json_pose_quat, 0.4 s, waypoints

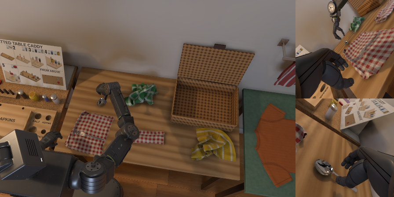R 611 -59 68, 4 -1 -100, 43 91 1, 28, tips 13 19 104, 17 60 106, 4 60 105, -10 60 102, -23 62 92. L 281 120 76, 25 -11 -96, -88 39 -27, 29, tips 13 -18 104, 18 -60 105, 3 -60 106, -10 -60 103, -23 -62 92. Base. Camera -51 -435 1420, 45 6 -89, 15 -99 1
{"right": {"position": [0.611, -0.059, 0.068], "rotation": [0.023, 0.218, 0.976, -0.002], "gripper": 0.028, "thumb": [0.013, 0.019, 0.104], "index": [0.017, 0.060, 0.106], "middle": [0.004, 0.060, 0.105], "ring": [-0.010, 0.060, 0.102], "little": [-0.023, 0.062, 0.092]}, "left": {"position": [0.281, 0.120, 0.076], "rotation": [0.076, -0.540, 0.831, -0.113], "gripper": 0.029, "thumb": [0.013, -0.018, 0.104], "index": [0.018, -0.060, 0.105], "middle": [0.003, -0.060, 0.106], "ring": [-0.010, -0.060, 0.103], "little": [-0.023, -0.062, 0.092]}, "base": [0.000, 0.000, 0.000]}

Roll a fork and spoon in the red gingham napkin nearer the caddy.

{"right": {"position": [0.627, -0.055, 0.013], "rotation": [0.003, 0.184, 0.983, -0.001]}, "left": {"position": [0.281, 0.121, 0.076], "ring": [-0.010, -0.061, 0.103], "little": [-0.024, -0.062, 0.092]}}
